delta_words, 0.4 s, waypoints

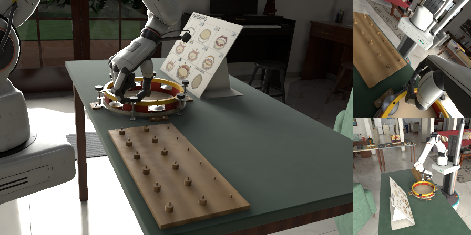R -111 371 999, -1 100 -1, -71 -1 -70, 10, tips 25 45 155, 25 87 157, 9 63 90, -14 60 80, -31 60 72. Base. Camera 426, 2 38 92, 100 -6 0

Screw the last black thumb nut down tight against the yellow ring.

R near 3 ccw 35 open 6t500496500i500503499m500500500r500500500l501499501 B500500500
